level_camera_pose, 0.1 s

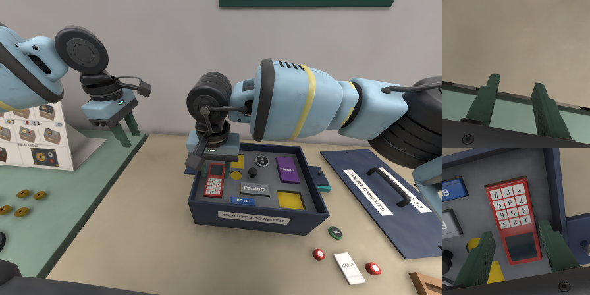R -16 320 245, 0 100 0, -99 0 10, 51. L -255 263 324, 0 100 0, -11 0 -99, 38. Base. Head 6 43. Camera 1304, 0 68 73, 100 0 0
R496580311500600500401500510051 L436566331500600500489500401038 B500500500 E500500

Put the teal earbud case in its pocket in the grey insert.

R498574311501600500401501510078
